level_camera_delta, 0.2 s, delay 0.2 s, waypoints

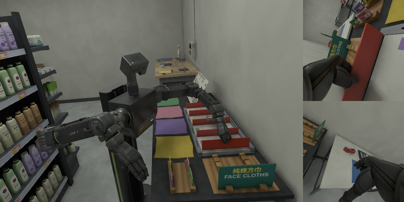R -107 465 531, 0 100 0, 86 0 -51, 81, tips 13 -10 103, 18 89 104, 3 90 105, -11 90 102, -24 88 86. L 387 699 993, 38 92 -12, 34 -2 94, 0, tips 13 -33 104, 16 -47 106, 4 -44 105, -10 -40 102, -23 -42 92. Base. Camera 782, -4 37 93, 100 10 0

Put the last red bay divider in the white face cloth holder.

R500500499500500500500 L500513500500500500500t499471484i499521490m499505497r501503498l500499500 B500500500
